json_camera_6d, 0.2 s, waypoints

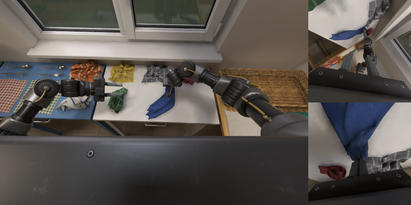R 109 -118 840, 1 3 100, -100 -3 1, 4. L -177 -65 640, 89 -1 46, 16 -93 -33, 38. Base. Head 0 64. Camera 1539, 0 -43 -90
{"right": {"position": [0.109, -0.118, 0.840], "rotation": [-0.026, 0.999, -0.030, -1.000, -0.026, 0.010], "gripper": 0.004}, "left": {"position": [-0.177, -0.065, 0.640], "rotation": [-0.430, -0.365, 0.826, 0.157, -0.931, -0.330], "gripper": 0.038}, "base": [0.000, 0.000, 0.000], "head": [0.001, 1.121]}

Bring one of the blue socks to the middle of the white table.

{"right": {"position": [0.109, -0.116, 0.845], "rotation": [-0.024, 0.999, -0.027, -1.000, -0.024, 0.009], "gripper": 0.044}, "left": {"position": [-0.177, -0.065, 0.641], "rotation": [-0.434, -0.360, 0.826, 0.152, -0.933, -0.327], "gripper": 0.038}, "base": [0.000, 0.000, 0.001], "head": [-0.005, 1.119]}
